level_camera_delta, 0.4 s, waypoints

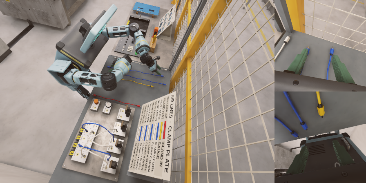R -136 961 813, -67 74 12, -20 -2 -98, 58. L 318 938 805, 76 64 -7, -10 1 -99, 57. Base. Camera 1062, 10 85 52, 99 -11 0

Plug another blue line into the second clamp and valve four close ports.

R493547538505500523500 L570566439498513490500 B500500500
